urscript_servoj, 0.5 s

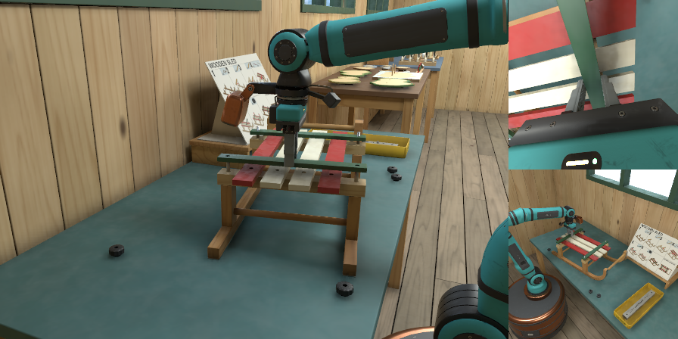R joints 10 -19 119 0 79 -13, 454 -71 196, 0 0 -100, -6 100 0, 29. Camera 275 813 482, 27 -91 -33, -96 -28 0
servoj([0.1782, -0.3287, 2.0848, 0.0008, 1.3834, -0.2335])
rq_move(188)

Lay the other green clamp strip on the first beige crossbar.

servoj([0.1789, -0.3253, 2.1124, 0.0009, 1.3527, -0.2341])
rq_move(255)
